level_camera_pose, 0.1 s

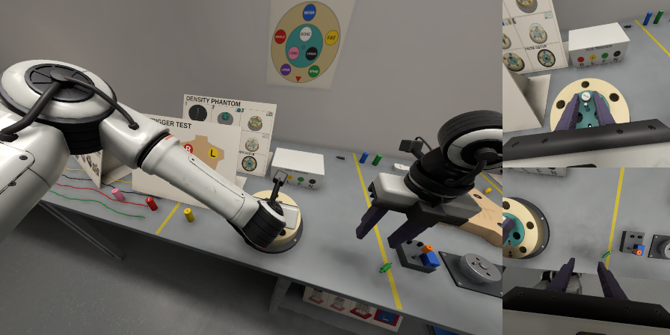R 289 374 185, 0 100 0, 95 0 -32, 56. L 70 443 329, 19 70 68, 96 0 -28, 33. Base. Head 0 41. Camera 513, 0 66 75, 100 0 0
R572593296500600500595500468056 L518611332519570568596500472033 B500500500 E500500

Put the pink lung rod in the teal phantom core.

L518607332 E499501
